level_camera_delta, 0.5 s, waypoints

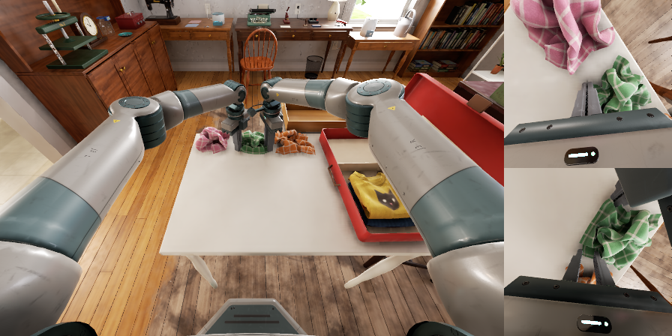R 74 566 636, 0 100 0, -31 0 95, 28. L -62 577 638, 1 100 0, 53 -1 85, 2. Base. Head 0 48. Camera 590, 0 75 67, 100 0 0

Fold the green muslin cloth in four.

R500513502 L499501500500500500499 B500500500
